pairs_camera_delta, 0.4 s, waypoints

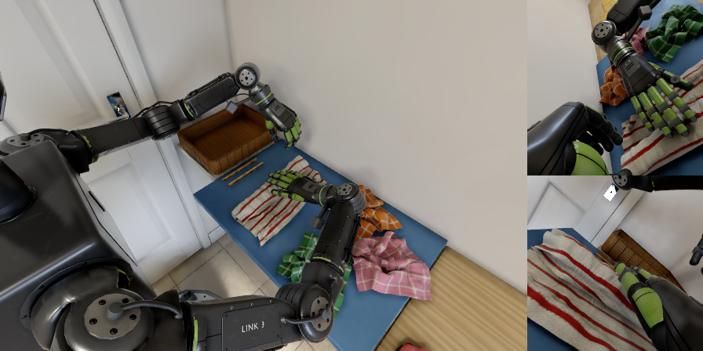R 86 86 828, -24 46 85, -70 -69 17, 29, tips 55 104 75, 27 143 97, 4 153 102, -18 145 98, -40 122 86. L 58 -106 817, 14 58 80, -78 -43 45, 30, tips 15 -25 124, 21 -69 125, 4 -70 125, -12 -70 122, -28 -71 109. Base. Camera 669, -4 -69 -72

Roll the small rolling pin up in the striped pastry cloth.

R: position x=-10 y=-10 z=+1 rotation rx=-0.1 ry=-0.1 rz=+0.0 grip=-1 thumb thumb_x=+1 thumb_y=+0 thumb_z=+0 index index_x=+0 index_y=+0 index_z=+0 middle middle_x=+0 middle_y=+1 middle_z=-1 ring ring_x=+0 ring_y=+0 ring_z=+0 little little_x=+0 little_y=+0 little_z=-1 | L: position x=+0 y=+0 z=+0 thumb thumb_x=+0 thumb_y=+0 thumb_z=+0 index index_x=+0 index_y=-1 index_z=+0 middle middle_x=+0 middle_y=+0 middle_z=+0 ring ring_x=+0 ring_y=+0 ring_z=+0 little little_x=+0 little_y=+0 little_z=+0 | base forward=+0 left=+0 turn_left=+0.0
